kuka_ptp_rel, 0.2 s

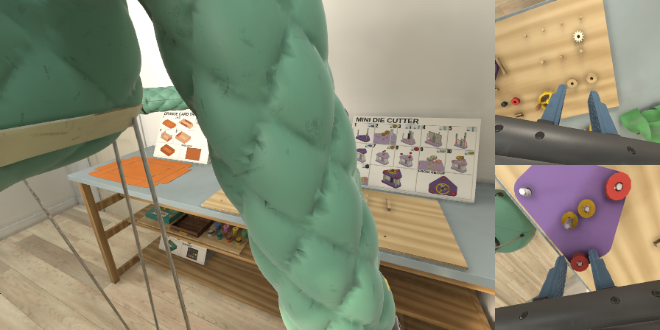R joints 1 17 -4 113 19 -112 125, 594 -322 122, 0 1 -100, 92 -40 -1, 33. L joints 53 28 -75 99 58 -92 36, 708 15 191, 0 0 -100, 52 86 0, 33. Torso joints 945. Base. Camera -77 -389 458, 84 41 -36, 42 -91 -5

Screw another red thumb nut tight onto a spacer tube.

R: PTP_REL {A1 1.07, A2 6.89, A3 -5.54, A4 0.04, A5 6.77, A6 2.82, A7 -17.40}
